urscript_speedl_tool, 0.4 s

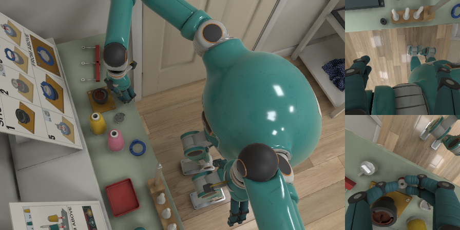R -100 977 564, 1 100 0, 79 -1 -62, 11, tips 0 -16 130, 12 11 131, -12 13 131. L 204 755 174, 0 100 0, -26 0 97, 126, tips 0 75 145, 12 -74 147, -12 -74 147. Base. Camera 989, 8 89 45, 100 -9 0

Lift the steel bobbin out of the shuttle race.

speedl(in_tool([0.001, 0.000, 0.007, 0.00, 0.00, 0.00]), a=5) # right
rq_move(222) # right
set_thumb([0.000, -0.021, 0.006]) # right
set_index([0.000, 0.016, 0.005]) # right
set_middle([0.000, 0.020, 0.006]) # right
speedl(in_tool([0.000, 0.000, 0.000, 0.00, 0.00, 0.00]), a=5) # left
rq_move(0) # left
set_thumb([0.000, 0.000, 0.000]) # left
set_index([0.000, 0.000, 0.000]) # left
set_middle([0.000, 0.000, 0.000]) # left
set_base([0.000, 0.000, 0.000])
